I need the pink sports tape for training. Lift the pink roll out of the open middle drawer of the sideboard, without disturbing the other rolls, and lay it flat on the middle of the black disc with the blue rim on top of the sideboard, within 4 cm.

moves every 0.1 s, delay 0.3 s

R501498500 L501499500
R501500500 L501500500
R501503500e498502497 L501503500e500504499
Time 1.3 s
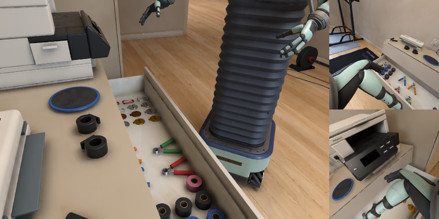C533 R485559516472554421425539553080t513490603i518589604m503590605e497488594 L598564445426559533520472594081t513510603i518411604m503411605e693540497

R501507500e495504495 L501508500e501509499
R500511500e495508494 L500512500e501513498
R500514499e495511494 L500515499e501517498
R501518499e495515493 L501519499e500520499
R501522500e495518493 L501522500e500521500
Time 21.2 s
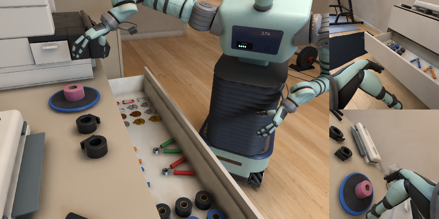C533 R437575444468595498429475434080t512490603i518588605m503590605e471535536 L598646447429559538519464591081t513510603i518411604m503411605e694615497

done
